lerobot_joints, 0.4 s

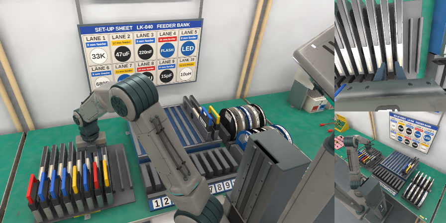R joints 53 29 -8 103 5 48 30, 317 -430 100, 0 0 -100, -100 5 0, 27. Torso joints 493. Base. Camera 283 298 827, -30 -76 -58, -94 35 3
{"j1.pos": 52.6, "j2.pos": 28.9, "j3.pos": -8.2, "j4.pos": 103.4, "j5.pos": 4.9, "j6.pos": 48.1, "j7.pos": 29.9, "grip.pos": 24, "t1.pos": 492.8, "forward.pos": 0.0, "left.pos": 0.0, "turn_left.pos": 0.0}

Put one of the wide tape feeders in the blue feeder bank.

{"j1.pos": 53.1, "j2.pos": 31.0, "j3.pos": -7.8, "j4.pos": 104.4, "j5.pos": 6.1, "j6.pos": 44.7, "j7.pos": 29.4, "grip.pos": 24, "t1.pos": 492.8, "forward.pos": 0.0, "left.pos": 0.0, "turn_left.pos": 0.0}
